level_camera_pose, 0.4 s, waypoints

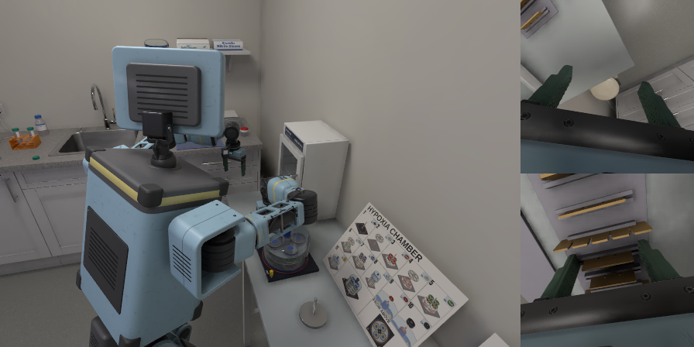R 57 830 1022, 0 100 1, 97 0 25, 80. L -111 663 1215, 3 100 0, -87 3 49, 90. Base. Camera 850, 1 49 87, 100 -2 0
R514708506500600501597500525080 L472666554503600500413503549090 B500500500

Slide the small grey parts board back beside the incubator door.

R514709506500600501597500525070
